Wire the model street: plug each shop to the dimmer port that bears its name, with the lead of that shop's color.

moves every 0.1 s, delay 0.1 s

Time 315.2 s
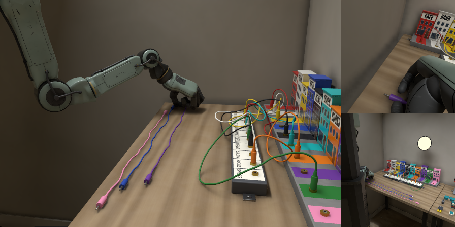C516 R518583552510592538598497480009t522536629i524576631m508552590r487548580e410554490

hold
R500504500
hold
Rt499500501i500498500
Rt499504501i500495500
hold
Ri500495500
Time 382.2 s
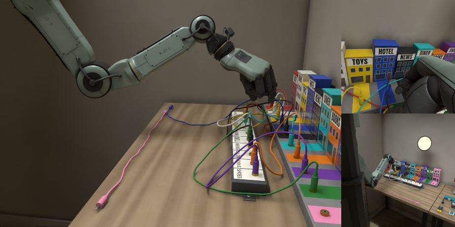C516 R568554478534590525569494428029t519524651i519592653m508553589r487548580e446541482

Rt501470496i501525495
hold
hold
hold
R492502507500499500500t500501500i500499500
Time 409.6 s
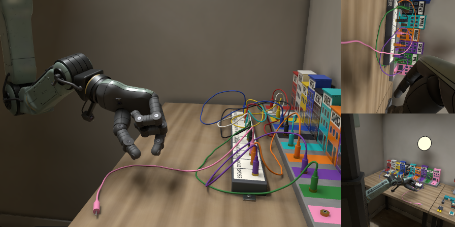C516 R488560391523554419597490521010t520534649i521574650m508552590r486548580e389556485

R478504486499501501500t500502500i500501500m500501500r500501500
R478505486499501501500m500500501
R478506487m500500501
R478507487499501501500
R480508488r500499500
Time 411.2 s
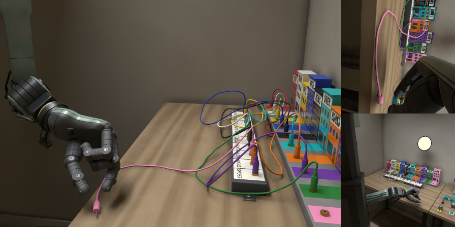C516 R467571378521553418598492520008t520537649i521575650m508553590r486548580e388555492

R500521500
R500517501499500500500
R500510501
hold
Ri500501500
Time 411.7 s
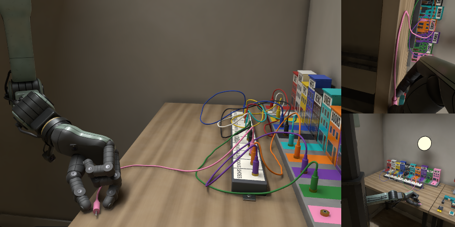C516 R467580378519552417598493519008t517537649i521575650m508553590r486548580e387555493

R500503500t504499500
Rt503502500i500499500
Rt503505500i501496500
hold
Rt503505500i501495500
Rt502505500i501494500
Rt502505500i501493500
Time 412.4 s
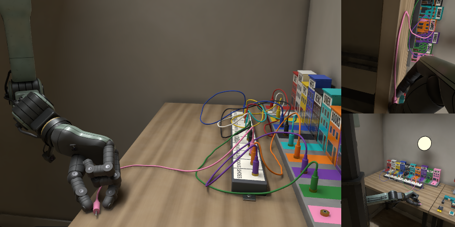C516 R467580378520552417598493519004t517540649i521574651m508553589r486548580e387555494

Rt502505500i501492499
Rt502505500i502490499
Rt501501500
Rt502506498i502489497m500500499r500500499
Rt503512496i503484494m500500496r500500497
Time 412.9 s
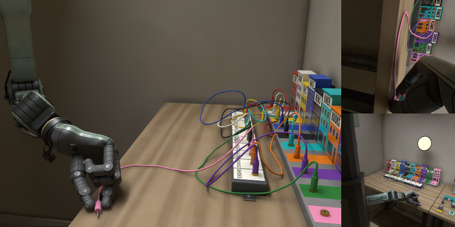C516 R467580378520552417598493519000t518544649i521571652m508553589r486548580e387555494

Rt503516494i503481492r500500496
R499503500m500500496
R500495500t502515495i503480493m500500496r500500496
R502485499502501501500m500500496
R507472497506504498500t502513496i503483495m500500496r500501497
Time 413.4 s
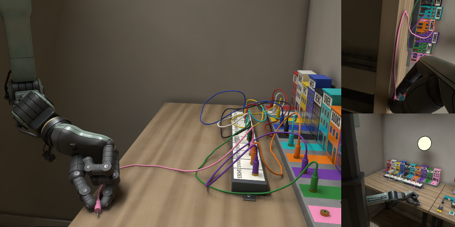C516 R467579378520552417598493519000t518545648i521569651m508553584r486548575e387555493

R512465497510507496500t502509498i502489497m500500496r500501497
R518465495513508495500t502508498i502491497r500501497
R525469493515509494500i501491497m500500497r500501497
R531472492516510493500t502510497i501490497m500501497
R536475491517512492500i501491497m500501498r500502498
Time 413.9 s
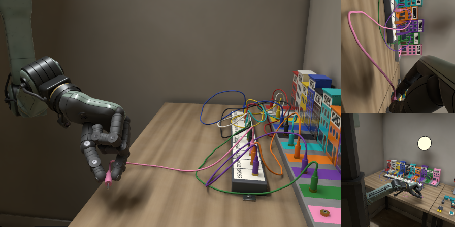C516 R475563376514566427599483504000t518544649i522569651m508553579r486549570e393556481

R540478490519513491500i502490497
R542481490520513491500t502512496i502488496
R542484489520513490500t502513496i502487496
R542487489520513490500t502514495i502485495m500500499
R541489489520513491500t503516495i503484494
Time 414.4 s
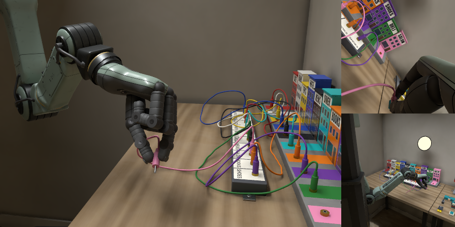C516 R497552371512587452592472472000t518544649i522569651m508554577r486551568e412552460

R540490490520513491500t503517495i503482494r500500499
R540492489520513491500
R541493489519513490500t503517494
R541494488519513490500
R541495489520513490500
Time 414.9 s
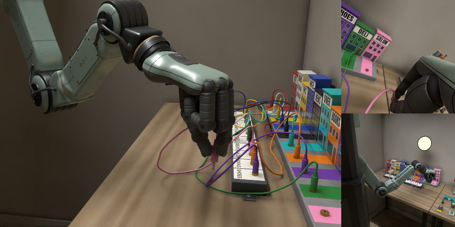C516 R520547366520597484575474439000t518545649i522569651m508554576r486551567e430541444

R542497489520513491500
R544502488519513491500
R544508488519513490500
R538517490517512491500
R532525492515511492500
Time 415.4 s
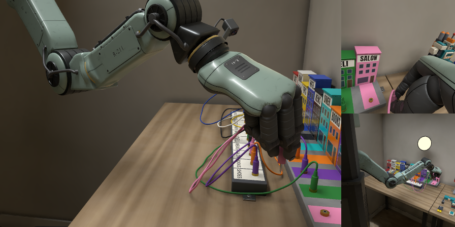C516 R545547360536592514554492416000t518545649i522569651m508554576r486551567e445527431

R525531494512509493500
R514535496506505496500
R505530499t503516495i503481493
R501516500500501499500
R499505500t503514496i503483494
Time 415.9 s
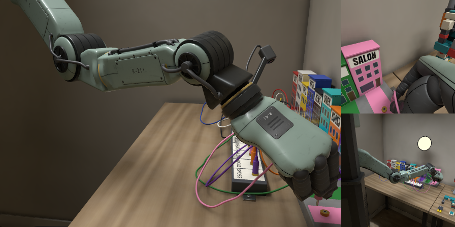C516 R557562358546585525543504410000t518545649i521569651m508554576r486551567e451519428

Rt502510497i502488496
Rt502508498i502490497
Rr500500501
R501500500m500500501
R507500504499500501500
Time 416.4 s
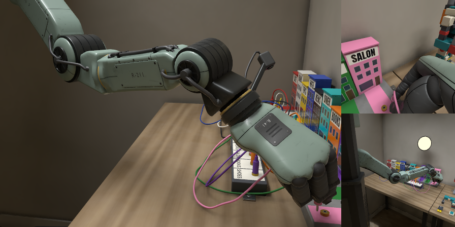C516 R557564358547585525542504409000t518543649i522568651m508554576r486551567e451520428

R514500509
R513502509500500501500
R507504505
R502504501
R500504500
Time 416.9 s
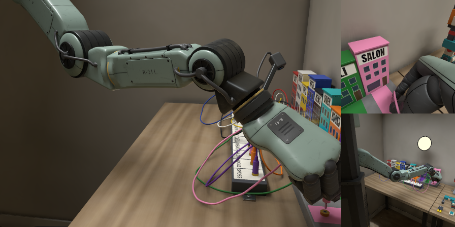C516 R562565361545586525542504409000t518543649i522568651m508554577r486551568e454517429

R500505500
R500505500
hold
hold
R499504501498500499500t502512497i502488496
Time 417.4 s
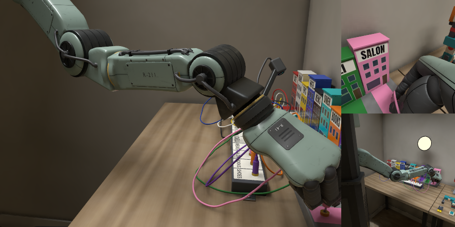C516 R562567361545586525542504409000t519543649i522568651m508554577r486551568e454517429

R499507501497500499500t502515496i502485495
R500508501498500499500t502516495i502483494
R500510501t502519493i502480492m500500499
Rt503522492i504478491
Rt503524491i505475490r500500499
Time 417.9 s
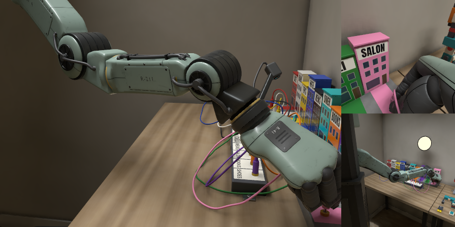C516 R562568361547585522542500409000t519544649i522567651m508554576r486551568e453519430

Rt503527489i505473488
Rt503530488i505470487
hold
Rt504529488i506471487
R500503500t503521492i504479491m500500502r500499503
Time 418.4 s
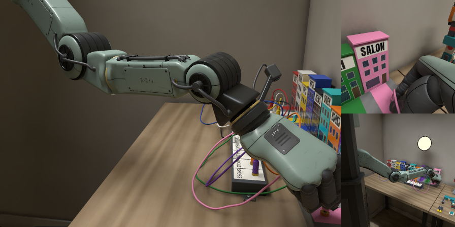C516 R562568361547585522542500409000t519545649i522567651m508554576r486551567e453519430

R500501500t501506497i501495496m500499508r500499506
R500500500t501495500i499506499m500500509r500497511
R501499500t500493500i498507500m500498510r500498509
R502498501497500499500i498507500m500498505r500499506
R504497503496500498500t500496500i499504500m500499504
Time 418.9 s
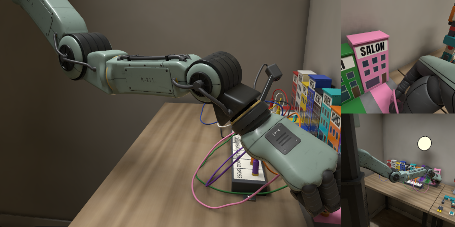C516 R562568361547586522542501409002t519541649i522571650m508553585r486548577e453519430

Rt500499500i499501500m500501502r500500501
R501498501499500499500
R500499500499500500500t500501500i500499500
hold
hold
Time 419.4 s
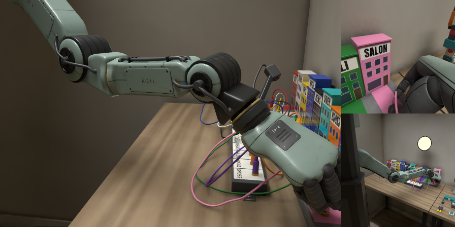C516 R563568361548586518542496409007t519538649i521575650m508552589r486548580e453520431

Rt500502500i500499500
Rt500505500i500496500
hold
Rt500502500i500495500
Rt500499500i500495500
Ri500497500
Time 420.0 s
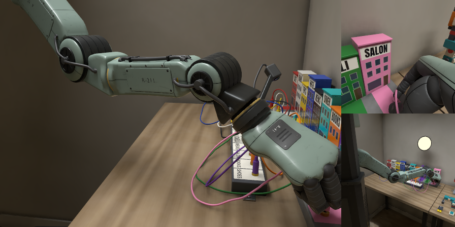C516 R563568361548586518542496409001t519541649i521571650m508552589r486548580e453520431

R500501500t501512497i501490497m500500499r500500499
Rt502523493i503481492m500499496r500500496
R500501501t503530489i505474488
Rt503529489i505474488m500500496r500500496
R500502500m500500496r500500497
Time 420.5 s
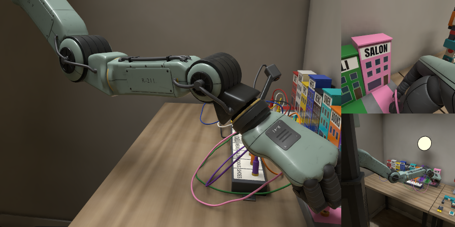C516 R563568361548586518542496409000t519543649i522567650m508552586r486548576e453520431

R500503500m500500496r500500497
Ri505474488m500500496r500501497
hold
Rm500500496r500501497
hold
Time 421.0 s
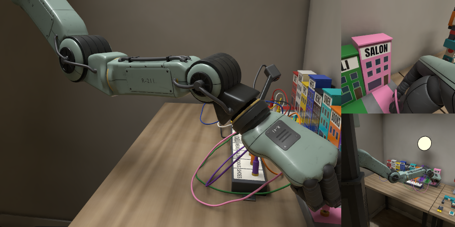C516 R563568361548586518542496409000t519543649i522567650m508552580r486549572e453520431

Rm500501497r500501497
R500506500
R499509500
R499512501m500501498r500501499
R499515501
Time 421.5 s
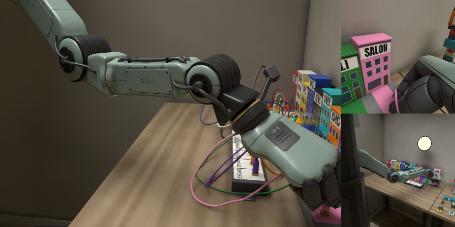C516 R563568361549585518542495409000t520543649i522567650m508553577r486551568e453520431

R499517501
R499518501
R500518502
R500518502
hold
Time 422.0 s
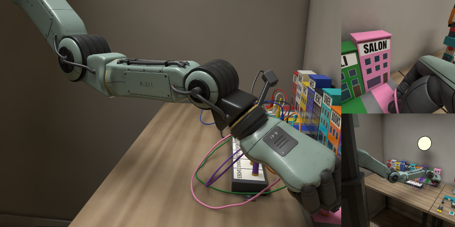C516 R563570361549585518542495409000t522543649i522567650m508554575r486551568e453520431

hold
R500508501
R500503501
R501503501
R500503501
R500503501
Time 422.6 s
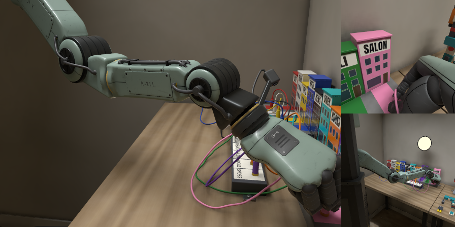C516 R563570361548586518542496409000t521543649i522567650m508554575r486551568e453521431

hold
Ri505475489
R500502500t501521492i503482493m500500502r500499502
R499500500t499506497i500497498m500498509r500497507
R493493498t499495499i499508500m500500509r500498508
R486485497t499493500i499509500m499499510r500499507
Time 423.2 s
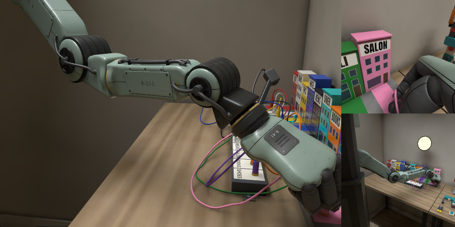C516 R563570361548586518542496409000t521542649i522568650m508553578r486550570e453521431

R479477499497497499500t499492501i499508501r500500506
R474473504493494499500t499496501i499504501m500499504
R472475509492493500500t500499500i500501500m500500502
R470479515492492500500t500501500i500499500
R468482519491490500500
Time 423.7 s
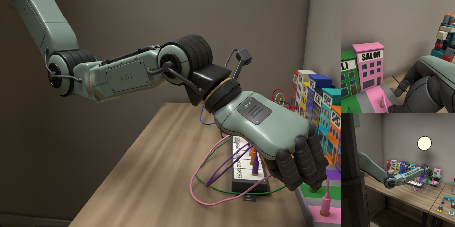C516 R551558362548587514548488413010t519535649i521577650m508552589r486549579e443531435

R465483522490489500500
R461485525488489500500
R457488528487488499500
R453489531487487499500
R450490533486486500500
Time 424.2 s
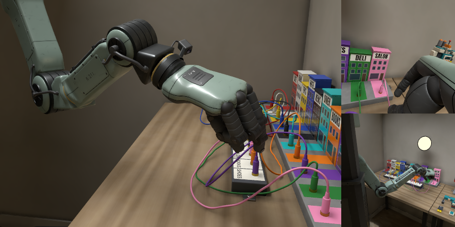C516 R530549375546589503563470429009t519536649i521576650m508552589r486549580e427544447

R448490534486486500500
R448490534488487500500
R450490532492491500500
R456490528495494500500
R473494517
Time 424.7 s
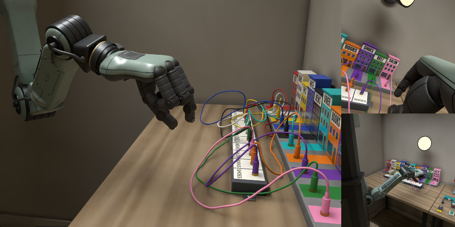C516 R502543393547588492576455453009t519536649i521576650m508552589r486549580e406554465

hold
hold
R501501499
hold
hold
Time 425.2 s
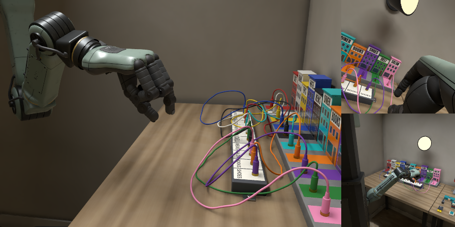C516 R496542397547588492577454456009t519536649i521576650m508552589r486549580e402555469

hold
hold
hold
hold
hold
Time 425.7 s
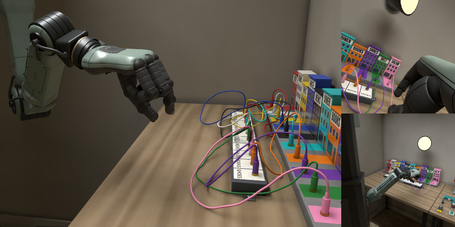C516 R496541397547588492577454456009t519536649i521576650m508552589r486549580e402555469

hold
hold
hold
hold
hold
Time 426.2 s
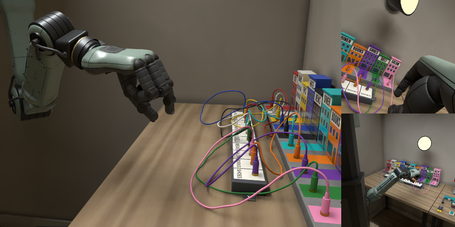C516 R495541397547588492577454456009t519536649i521576650m508552589r486549580e402555469

done
